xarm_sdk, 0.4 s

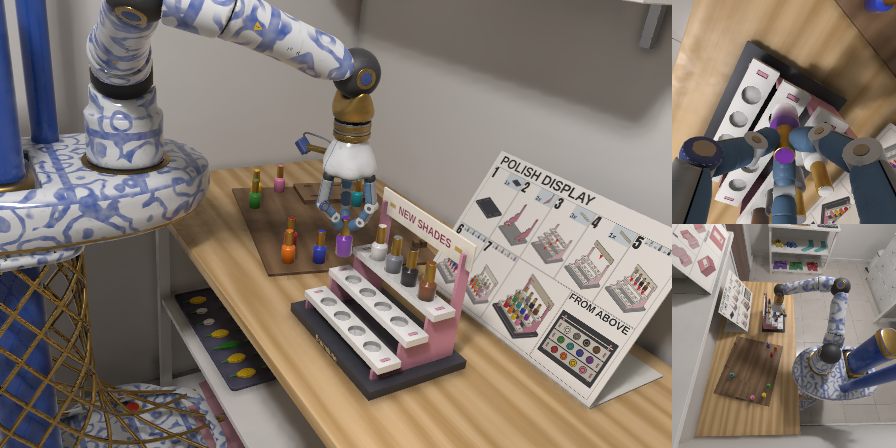R 335 -353 187, 5 1 -100, 100 0 5, 10, tips 0 -12 145, 11 7 145, -11 7 145. Base. Camera -201 -1143 626, 50 76 -42, 86 -51 10
arm.set_servo_cartesian([335.0, -353.1, 186.8, 177.0, -0.8, 89.9])
arm.set_gripper_position(58)
arm.move_thumb(0.0, -12.1, 145.3)
arm.move_index(11.2, 6.6, 145.2)
arm.move_middle(-11.5, 7.0, 145.4)
base.move(0.0, 0.0, 0.0)

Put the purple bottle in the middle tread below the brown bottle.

arm.set_servo_cartesian([334.6, -454.8, 186.6, 176.3, -0.2, 90.0])
arm.set_gripper_position(74)
arm.move_thumb(0.0, 8.8, 132.3)
arm.move_index(-14.2, -8.5, 125.8)
arm.move_middle(14.0, -8.5, 125.9)
